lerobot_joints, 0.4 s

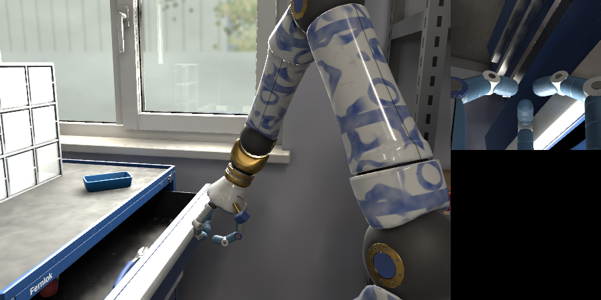R joints 92 24 -10 117 49 35 -96, 61 -466 68, 31 -30 -90, 64 -64 43, 20, tips 0 -18 133, 15 8 133, -16 8 132. Torso joints 488. Camera 472 234 440, -53 -82 -21, -84 55 1
{"j1.pos": 92.3, "j2.pos": 23.8, "j3.pos": -10.3, "j4.pos": 117.5, "j5.pos": 48.7, "j6.pos": 34.7, "j7.pos": -96.0, "grip.pos": 14, "thumb_x.pos": 0.0, "thumb_y.pos": -18.3, "thumb_z.pos": 132.9, "index_x.pos": 15.3, "index_y.pos": 8.4, "index_z.pos": 132.8, "middle_x.pos": -15.7, "middle_y.pos": 8.3, "middle_z.pos": 132.3, "t1.pos": 487.8}

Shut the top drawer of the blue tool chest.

{"j1.pos": 86.1, "j2.pos": 28.9, "j3.pos": -9.5, "j4.pos": 109.0, "j5.pos": 47.9, "j6.pos": 33.8, "j7.pos": -87.3, "grip.pos": 16, "thumb_x.pos": 0.0, "thumb_y.pos": -18.5, "thumb_z.pos": 132.9, "index_x.pos": 16.2, "index_y.pos": 11.0, "index_z.pos": 133.7, "middle_x.pos": -15.7, "middle_y.pos": 10.9, "middle_z.pos": 132.9, "t1.pos": 487.8}
